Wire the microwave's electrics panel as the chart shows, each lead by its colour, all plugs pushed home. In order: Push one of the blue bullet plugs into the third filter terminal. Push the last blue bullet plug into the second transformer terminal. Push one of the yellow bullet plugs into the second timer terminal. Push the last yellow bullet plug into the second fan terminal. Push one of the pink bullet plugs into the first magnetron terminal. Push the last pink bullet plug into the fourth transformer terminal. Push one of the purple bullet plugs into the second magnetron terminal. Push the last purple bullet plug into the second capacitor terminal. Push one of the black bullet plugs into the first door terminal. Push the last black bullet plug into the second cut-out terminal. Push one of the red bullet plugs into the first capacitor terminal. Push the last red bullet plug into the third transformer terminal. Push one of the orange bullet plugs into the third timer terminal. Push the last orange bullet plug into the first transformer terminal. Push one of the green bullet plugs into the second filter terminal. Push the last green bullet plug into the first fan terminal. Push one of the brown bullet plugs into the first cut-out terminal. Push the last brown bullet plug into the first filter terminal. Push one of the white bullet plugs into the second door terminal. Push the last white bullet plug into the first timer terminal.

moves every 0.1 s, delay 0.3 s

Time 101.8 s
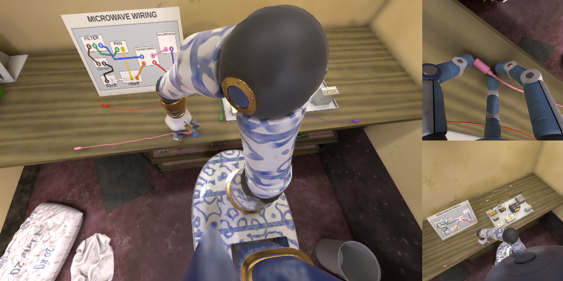C566 R470647326496600499403496478026t500461647i510506648m490506648e513529283 E493566

hold
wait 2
R499501500501500496500t500501501
R498501499502500490500
R497500498504500483500t500501502
R497500499505500477500m502500499
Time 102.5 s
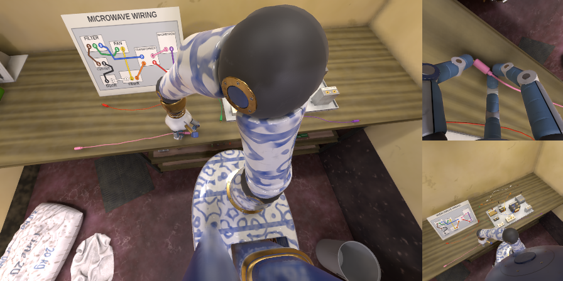C566 R470647326497600499402497478022t500461646i507504647m492504647e513529283 E493566

R496501499506500473500t500499500i499501499
R496501500507500471500m503500499
R496501499507500470500
R496501499507500472500e450531494
R497501500506500476500i500500501m499500501e458529493
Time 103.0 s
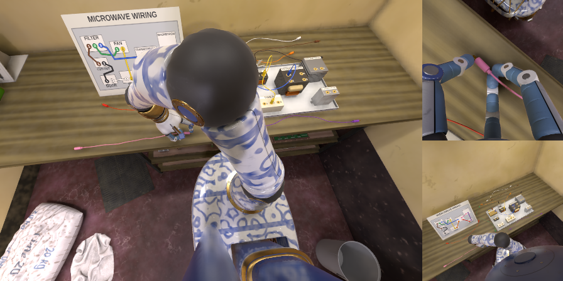C566 R470647325533594507408533479020t500461647i507504646m493504646e500533283 E493566

R498501499505500481500
R499501500503500489500m499500500
hold
hold
Ri499500499
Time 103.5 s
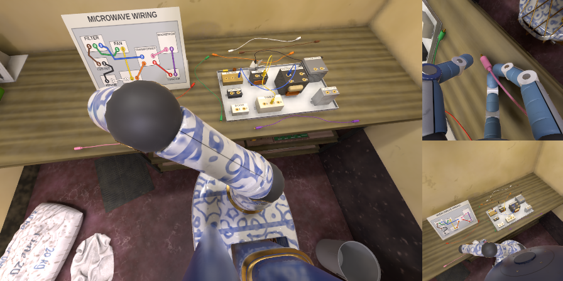C566 R469646325568572516430570485021t500461647i507504647m493504647e478547281 E493566

hold
Rt500503500i497498500m503499500
Rt500506500i496497500m505498500
Ri495497500m505497500
Rt500506500i494497499m506497499
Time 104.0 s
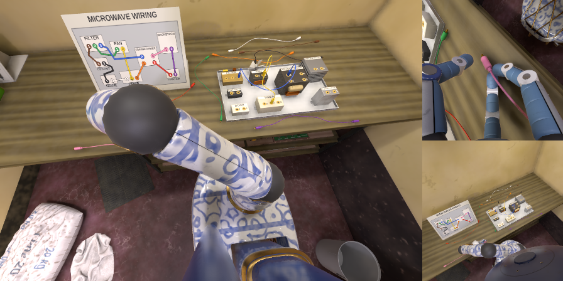C566 R469647325569571516431571485021t500461647i507504647m493504647e476549280 E493566

Rt500506500m506497499
Rt500506500i494498498m506498498
Rt500506500
Rt500506500
Rt500506500
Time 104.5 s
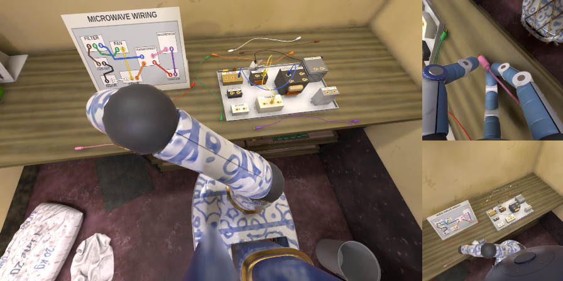C566 R469647325569571516431571485012t500470647i506501649m494501649e476549280 E493566

Rt500506500
Rt500506500
Rt500506500
Rt500506500
Rt500506500
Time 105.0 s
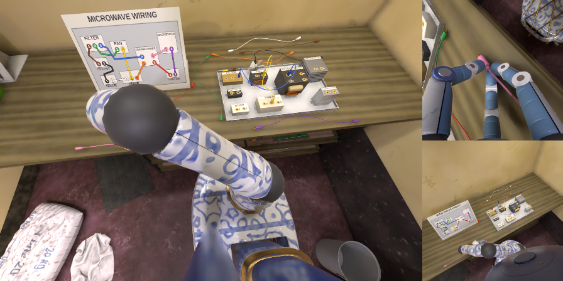C566 R469647325569571516431571485006t500480647i506501649m494501649e476549280 E493566

Rt500506500
Rt500504498i491497496m509497496
Rt500507496i486494493m513494493
R501498500t500507496
R501491500m513495493
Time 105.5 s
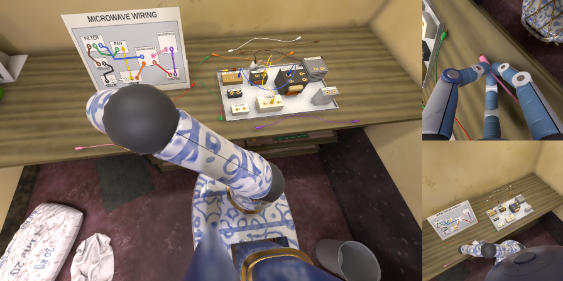C566 R469646325569571516431571485001t500487648i506502649m494501649e476549280 E493566

R501481500500500501500
R500467500502501503500
R501455500504503507500
R503446501508507513500
R505442501512510519500
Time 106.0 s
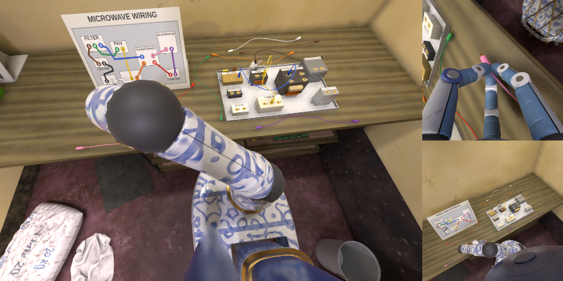C566 R469641325568571516430570485000t500488647i505501649m494500649e478547280 E493566

R506441501513512522500
R506440501513514524500
R506441501512515524500
R506442501511515525500
R506442501509515525500
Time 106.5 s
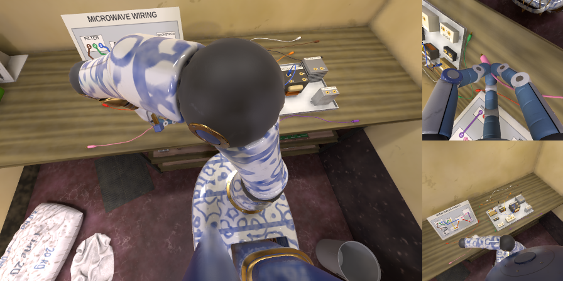C566 R470613326546586521411545508000t500488646i505501649m494500649e504531276 E493566

R506441502507516526500
R506442501506516526500e550503499
R505442501505516526500e545505500
R505443501503515526500
R505444501502515526500
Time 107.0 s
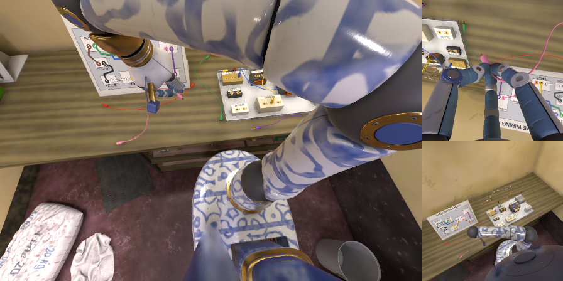C566 R473582326509595528408497539000t500488646i505501649m494500649e537525274 E493566

R505448501501514525500
R504453501500512523500
R502464501499509517500
R502476501499506512500
R500488501500503506500e506502502
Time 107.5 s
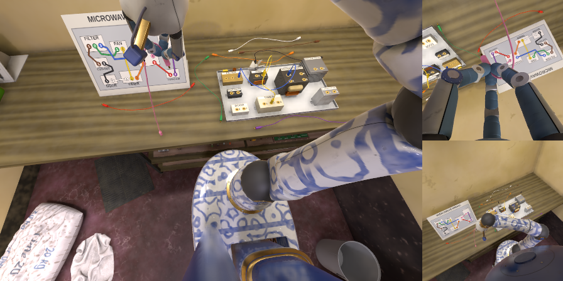C566 R475552327473590535433457560000t500488646i505501649m494500649e556528272 E493566

R500496500500501502500
hold
hold
hold
hold
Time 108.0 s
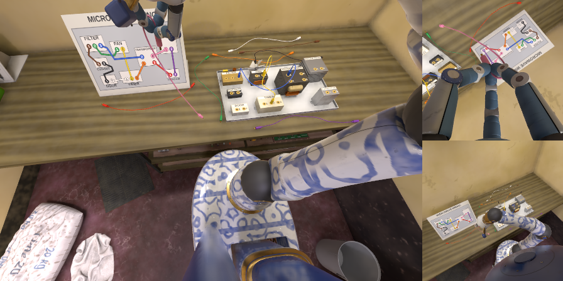C566 R475544327463586536445448566000t500488646i506501649m494500649e561530272 E493566

hold
B500498500
B498493500
B496485500
B494476500
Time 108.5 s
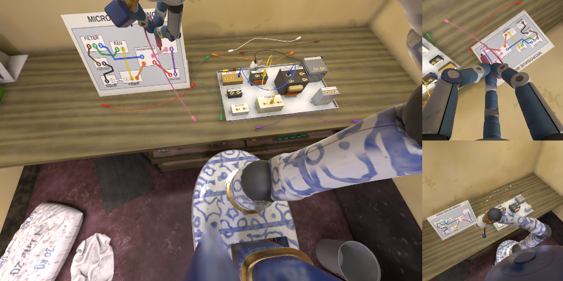C566 R475544327463586536445448566000t500488646i506501649m494500649e561530272 E493566

B492468500
B490461500
B489457500
R501500500 B489454500
B489452500
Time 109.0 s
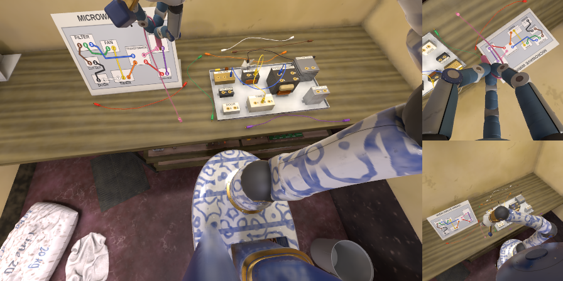C566 R475544327463586536445449566000t500488646i506501649m494500649e559530272 E493566

B488453500
B488455500
B490459500
B492463500
B493470500
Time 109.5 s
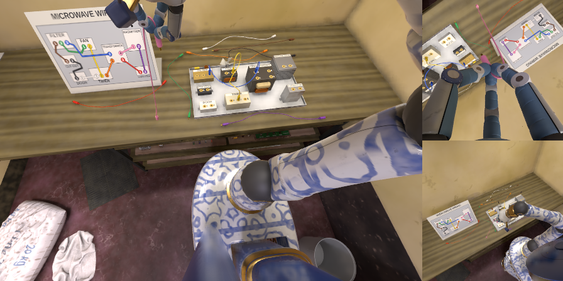C566 R475544327463586536445448566000t500488646i506501649m494500649e558530272 E493566

B494479500
B496487500
hold
hold
hold
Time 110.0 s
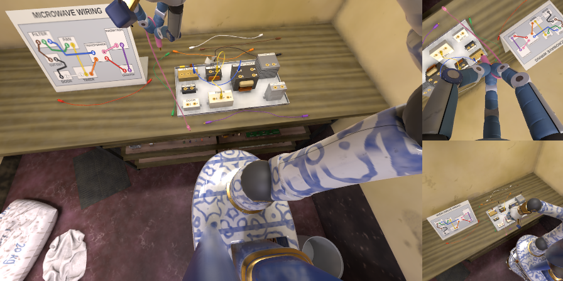C566 R475544327463586536445448565000t500488646i506501649m494500649e560530272 E493566

hold
hold
hold
hold
hold
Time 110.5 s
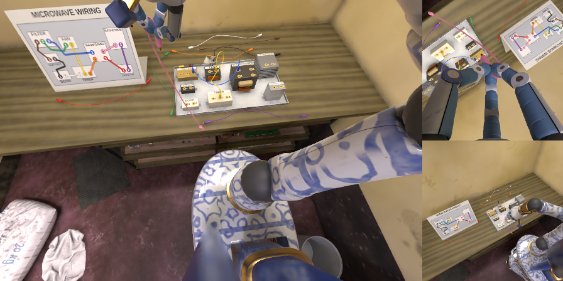C566 R475544327463586536445448565000t500488646i506501649m494500649e560530272 E493566

hold
R502500500
R510500502500502499500
R521499504499504498500
R535499507499507496500
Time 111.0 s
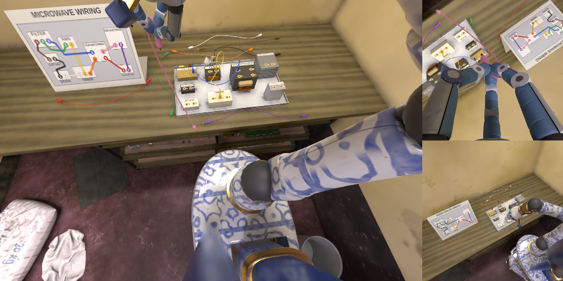C566 R475544327463586536445449565000t500488646i505501649m494500649e561530272 E493566

R548499509498510494500
R555500510498512493500e516506493
R558499511499512493500e516507493
R560499512500512493500e514507491
R561499511500513493500e512507489
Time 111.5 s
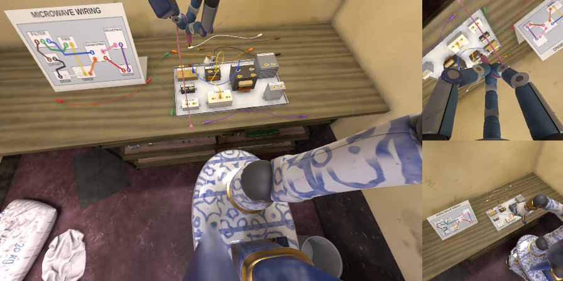C566 R492544331473588538450453573000t500488646i505501649m494500649e565531269 E493566

R560500511500513493500e510506489
R560500512500513492500e509505489
R561500512501513492500e508505490
R560499511502513493500e507506490
R561499511503513493500e506506490
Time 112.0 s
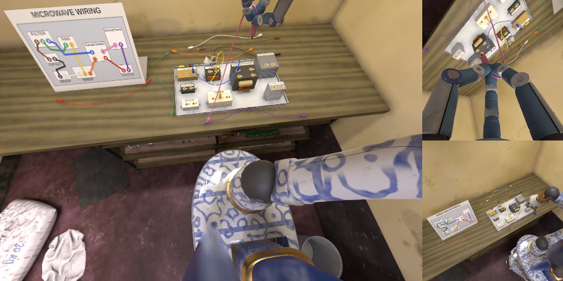C566 R524544337491591541462459583000t500488646i505501649m494500649e573535264 E493566

R561499512503513493500e505504491
R561500512503513493500e505504492
R560500512504513493500e504504493
R560500512504513493500e504504494
R561499512505513493500e504503495
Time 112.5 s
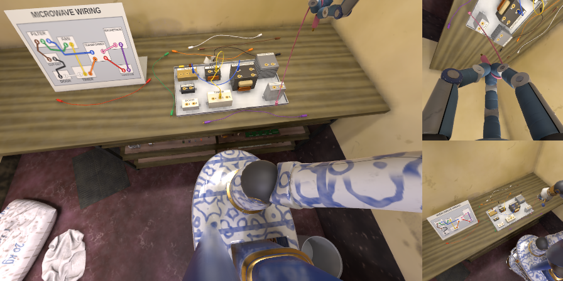C566 R556544343511589544477459588000t500488646i505501649m494500649e577538259 E493566

R561499512506513493500e504503496
R561499512506512493500e504503497
R560499513506512494500e505503500
R560500514507511494500e506503503
R559500517507511495500e506503508
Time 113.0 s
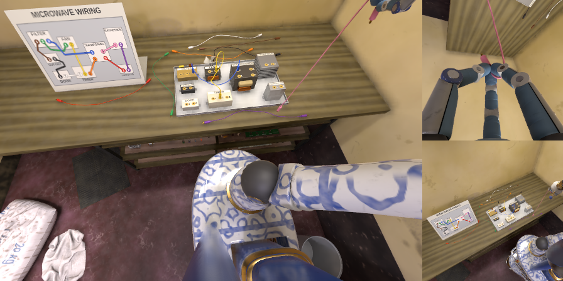C566 R588544349531583546492454588000t500488646i505501649m494500649e580540257 E493566

R559499520507511497500e507503516
R557499524507510498500e508503523
R555501526506510498500e509505527
R551509527506510499500e512507528
R543520526505509501500
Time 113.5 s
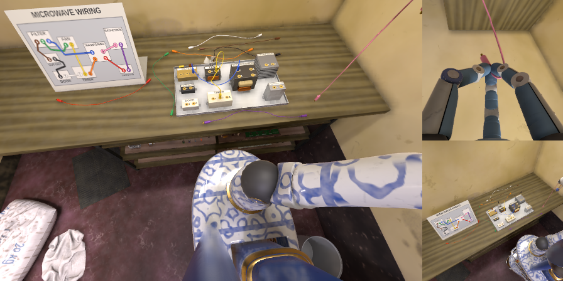C566 R620544358545576547506445583000t500488646i505501649m494500649e583542261 E493566

R523534520502505502500
R502545514499503503500
R487546510497501504500
R480543510497500505500e508507497
R473537512497499505500e506506501
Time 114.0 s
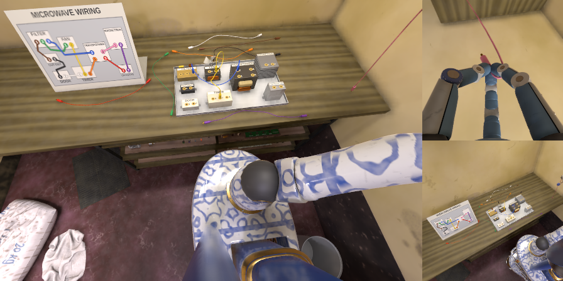C566 R639555370549575545518441579000t500488646i505501649m494500649e589546273 E493566

R468531514498499505500
R463526517498499505500
R462522518499499506500
R460520518499499506500
R459520518499499506500e499501516
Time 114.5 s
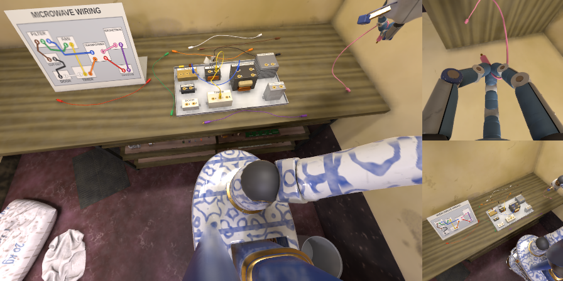C566 R626576376543580541523446581000t500488646i505501649m494500649e592549273 E493566

R458520519499499505500e499502518
R458521520499498506500
R456521520499498506500
R455522521499499506500
R454523521499499506500
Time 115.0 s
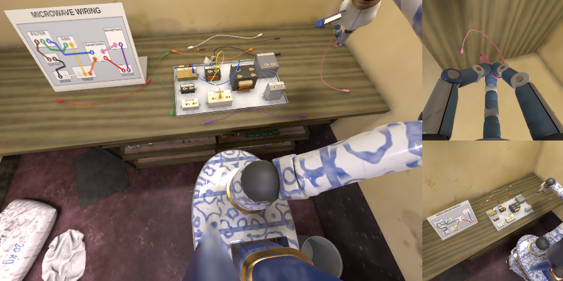C566 R604587386535585540527450583000t500488646i505501649m494500649e591548280 E493566

R454523521499499506500e497506528
R454523521499498506500
R454525521499498507500
R457529519500498507500
R466531516500499507500
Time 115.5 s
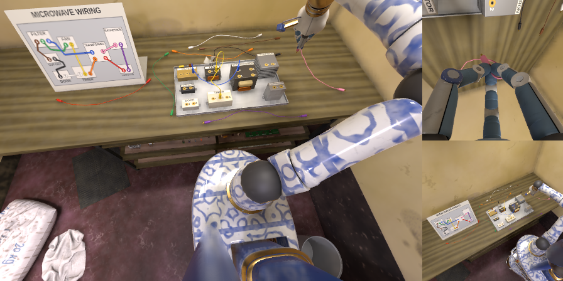C566 R580599397525589538530455584000t500488646i505501649m494500649e588549294 E493566

R481529509499499507500
R494523503499499505500
R501513500500499503500
hold
R500500500
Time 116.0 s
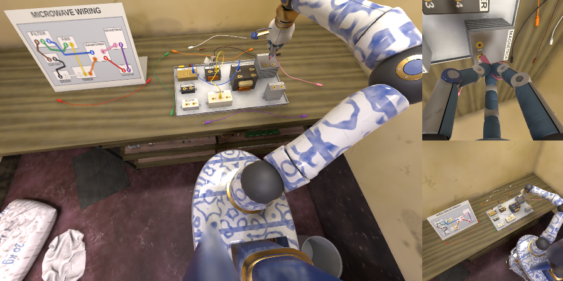C566 R562615404514592537533461586000t500488646i505501649m494500649e586554306 E493566

hold
hold
R497503499503500497500
R493506498506501495500e497494495
R493506498506501495500e497495496
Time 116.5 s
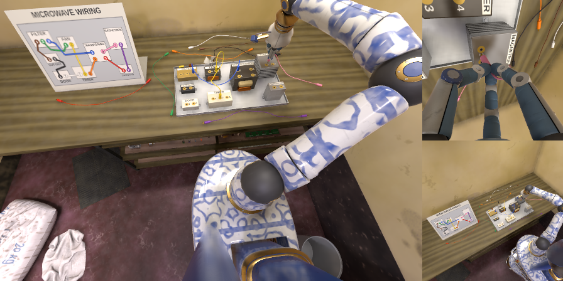C566 R562617405512592537533461586000t500488646i505501649m494500649e588556307 E493566

R497505499504500496500
R500504500
R501503500
R502502501
R502502501
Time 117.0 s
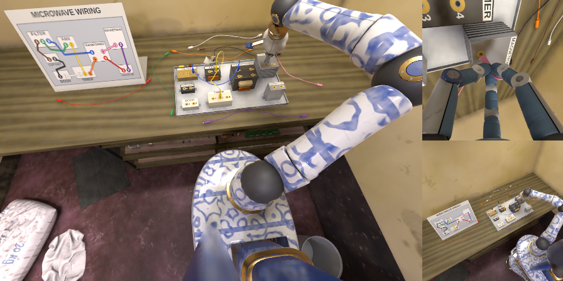C566 R561619404518588544531452582000t500488646i505501649m494500649e586554305 E493566

R502502501
R501502501
R501503501
R500504500
Ri487494492
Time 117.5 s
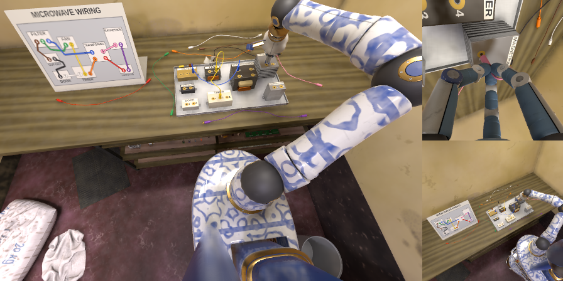C566 R561620405519588544531452582000t500488646i505501649m494500649e587554305 E493566

hold
hold
R500503500493500503500t500505498i488495493m512496494
R500504500486500506500t500504499i494498495m506499496
R501504501483500508500t500502500i501502497m499503497
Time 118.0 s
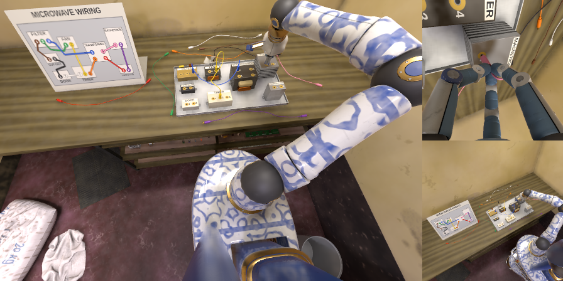C566 R561621405518588544530452582000t500488646i506502649m495500649e587554306 E493566

R501503502482500508500i503503498m497504498
R501502502482500507500i503502498m496503498
R500501502483500507500t500501500
R500500501489500504500
hold
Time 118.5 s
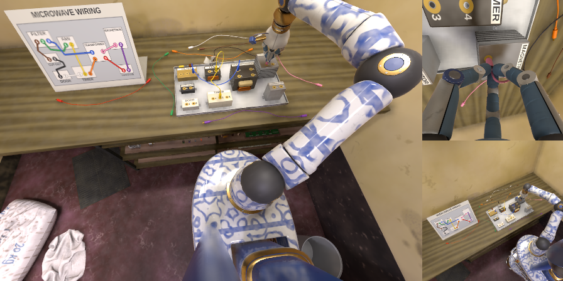C566 R561623404508597521534478591003t500489646i507505647m493505647e586560314 E493566

Rm500499500
R500499500500500500500t500501500
Rt500504498i495497498m504497498
R500500500t500499500i499500500m501500500
Rt500500501i499499501m499501501
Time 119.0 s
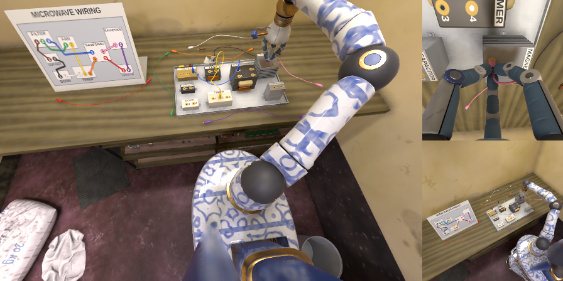C566 R561623404504600508535491593005t500490647i509505646m491506646e583565322 E493566

R500499500t500503499i497499499m503499499
Rt500506497i493496496m506496496
R500499500t500506497m507496496
hold
R500501500
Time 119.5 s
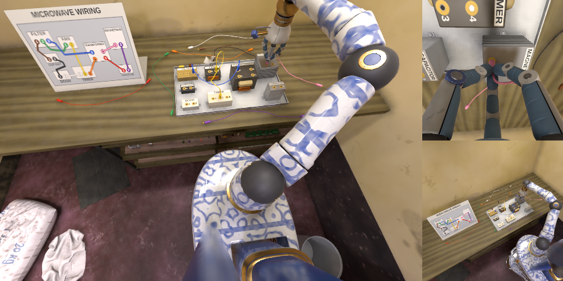C566 R561623404503600508535491593002t500492646i508505646m491505646e583565322 E493566

R500504500
R500507500
R500509500
R501511501
R501511500
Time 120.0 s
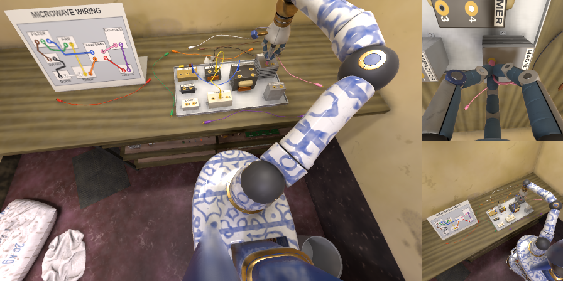C566 R561623405503600508535491593001t500493646i507504646m492505645e583565322 E493566

Rt500505498i493496497m507496497
Rt500505498i492495496m509495496
R500503501t500506497i491494495m510494495
R500499501t500507497i490494494m511493494
R500499500t500508496i489493493m512493493
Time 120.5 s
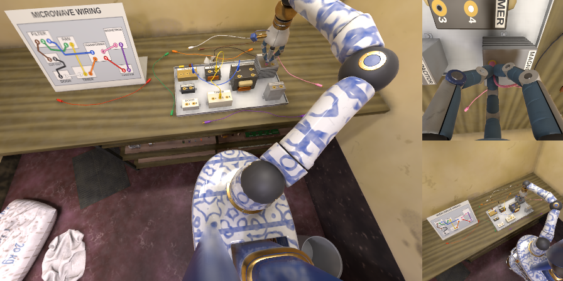C566 R561625405504600508535491593001t500494645i507505646m491505646e584565322 E493566

hold
hold
hold
Rt500506496i491495494m510494494
R500500500t500497499i499500498m502499498
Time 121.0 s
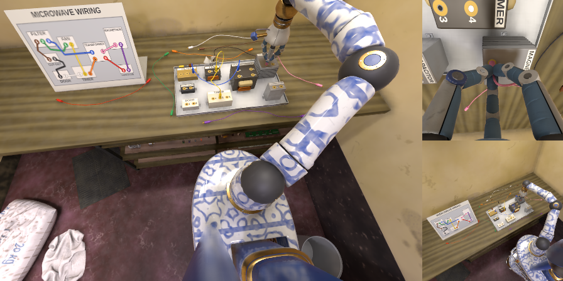C566 R561624404503600508535491593000t500493646i507504646m492505646e584565322 E493566

Rt500487500i509505500m492505500
Rt500485501i512507501m489507501
R500500500t500488502i512507502m489507502
Ri506504501m494503501
hold
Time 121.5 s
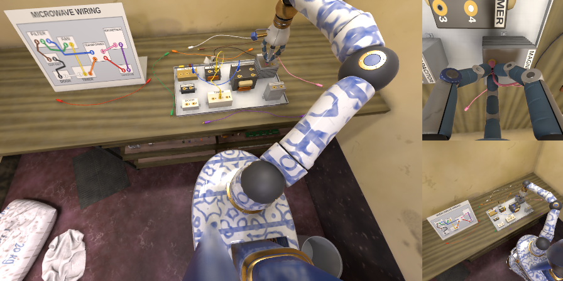C566 R561624404503600508535491593011t500485645i511506645m488507645e584565322 E493566

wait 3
R500499500
hold
R500495500
R500488500
R500482500
R500479500499500501500
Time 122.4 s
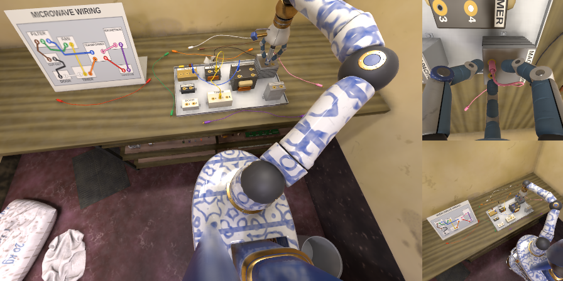C566 R561624404503600508535491593030t500477647i520511646m480511647e583565322 E493566

R499479500498500501500
R499478500
R500476500498500500500
R500476500498500501500
R499482500
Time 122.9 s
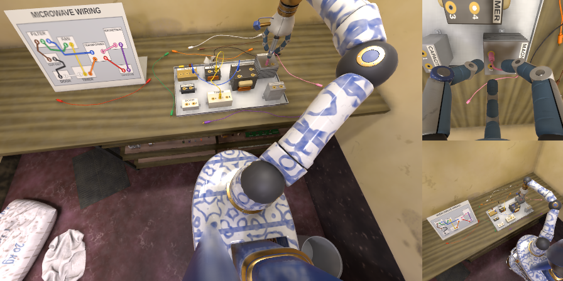C566 R561614404502600506535493593030t500477647i520511646m480511647e581563322 E493566

R500491500
hold
hold
hold
R508501498499495500500
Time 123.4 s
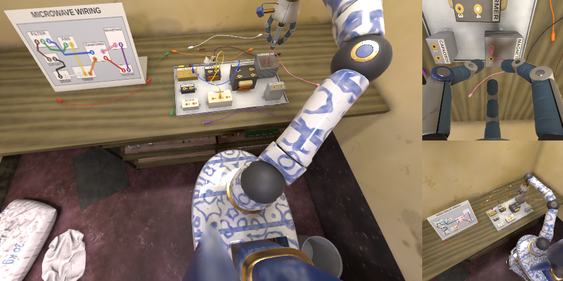C566 R561606404501600505535495593030t500477647i520511646m480511647e577561324 E493566

R517501497499489500500
R529502495500481500500
R537504493500475500500
R544507491499471500500
R547511491499469500500
R549518491500467499500
